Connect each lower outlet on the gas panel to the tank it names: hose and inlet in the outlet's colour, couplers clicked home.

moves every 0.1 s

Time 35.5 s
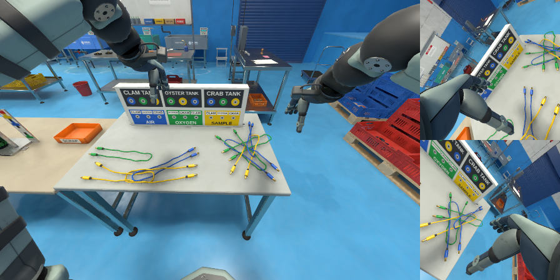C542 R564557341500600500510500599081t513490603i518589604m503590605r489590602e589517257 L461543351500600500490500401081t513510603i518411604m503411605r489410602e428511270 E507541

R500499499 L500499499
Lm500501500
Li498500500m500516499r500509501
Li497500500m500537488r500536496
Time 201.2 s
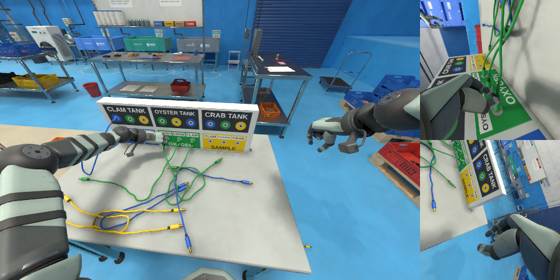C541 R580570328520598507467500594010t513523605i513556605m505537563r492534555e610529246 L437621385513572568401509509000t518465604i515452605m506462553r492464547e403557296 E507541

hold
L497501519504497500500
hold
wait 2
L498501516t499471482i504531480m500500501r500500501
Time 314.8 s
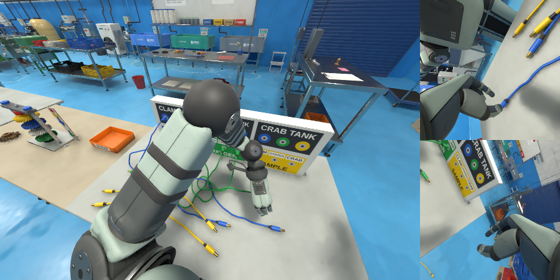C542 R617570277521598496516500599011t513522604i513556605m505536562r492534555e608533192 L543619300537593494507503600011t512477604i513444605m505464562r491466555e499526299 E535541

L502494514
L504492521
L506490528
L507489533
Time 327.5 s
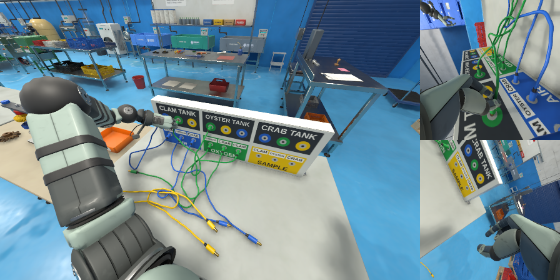C541 R617570277521598496516500599011t513522604i513556605m505536562r492534555e608533192 L456596383528568568405508531000t515468605i514454606m506463553r491464547e427528310 E535541

L500490503494499503500
L500492502496499502500
hold
L500497503500500500500
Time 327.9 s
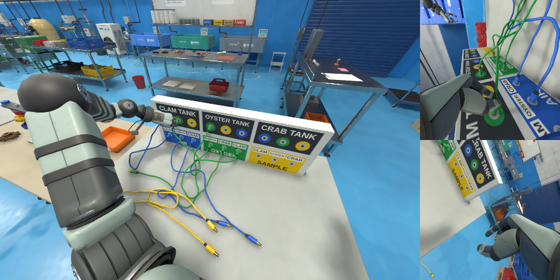C541 R617570277521598496516500599011t513522604i513556605m505536562r492534555e608533192 L456594383526572564405507530000t515468605i514454606m506463553r491464547e429527309 E535541

hold
hold
hold
L500497504
L500497505
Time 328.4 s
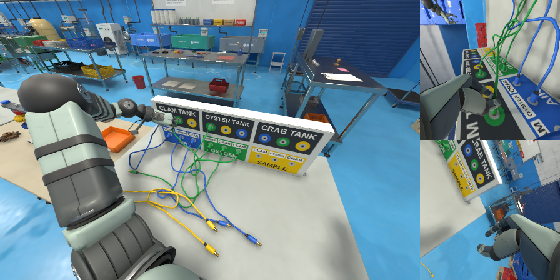C541 R617570277521598496516500599011t513522604i513556605m505536562r492534555e608533192 L456594383526572564405508530000t515468605i514454606m506463553r491464547e429527309 E535541

L500497506
L499497505
L500497505502499499500
L501498507
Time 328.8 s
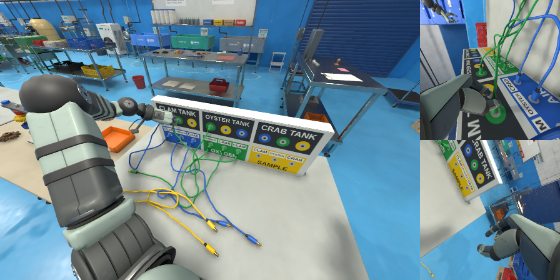C541 R617570277521598497516500599011t513522604i513556605m505536562r492534555e608533192 L456593384526572564405508530000t515468605i514454606m506463553r491464547e428527310 E535541

L501498508
hold
hold
L501499509t501473487i505529484
L502499511t501470485i506532482
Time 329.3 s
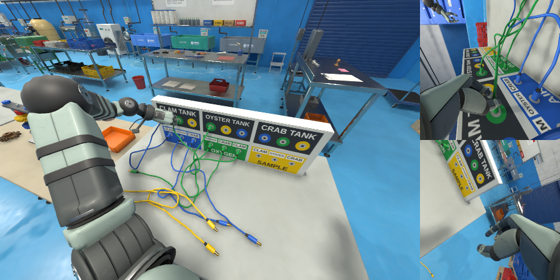C541 R617570277521598497516500599011t513522604i513556605m505536562r492534555e608533193 L457593385526572564405508530000t515468605i514455606m506463553r491464547e428528311 E535541

L502499512t501470484i506532481
L503500514t501470484
L503499515
L503499516
